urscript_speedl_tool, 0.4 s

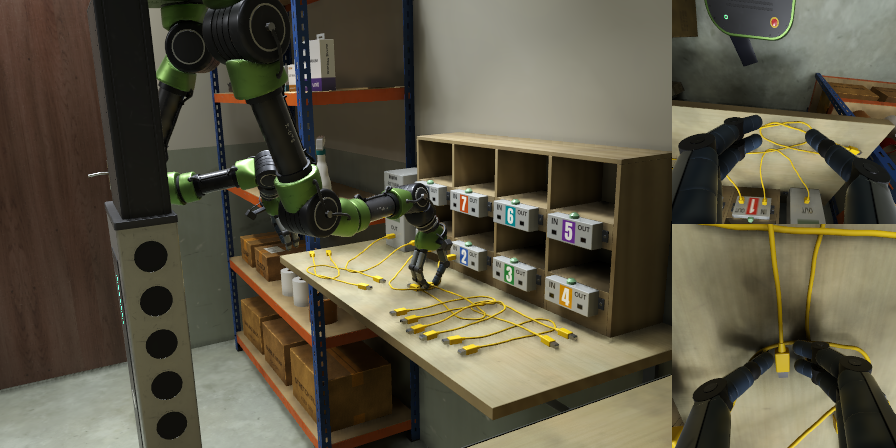R 220 520 1481, -5 100 -3, -87 -6 -49, 21, tips 0 -20 145, 12 18 146, -12 18 146. L -155 425 1596, 25 96 11, -42 0 91, 46, tips 0 32 145, 12 -32 146, -12 -31 146. Base. Camera 1402, -1 23 97, 100 5 0

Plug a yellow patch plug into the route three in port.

speedl(in_tool([0.002, -0.001, 0.003, 0.01, -0.11, 0.01]), a=5) # right
rq_move(193) # right
set_thumb([0.000, -0.002, 0.002]) # right
set_index([0.000, 0.003, 0.002]) # right
set_middle([0.000, 0.003, 0.000]) # right
speedl(in_tool([0.000, 0.000, 0.000, 0.00, 0.00, 0.00]), a=5) # left
rq_move(161) # left
set_thumb([0.000, 0.000, 0.000]) # left
set_index([0.000, 0.000, 0.000]) # left
set_middle([0.000, 0.000, 0.000]) # left
set_base([0.000, 0.000, 0.000])
